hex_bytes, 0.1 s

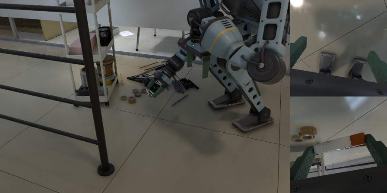R 3 718 1317, -69 67 -27, 37 0 -93, 91. L 190 449 996, 0 100 0, -35 0 93, 110. Camera 812, -2 49 87, 100 4 0

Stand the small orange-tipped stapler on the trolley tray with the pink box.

7EA7EB80382781B82B392800800800800800800000
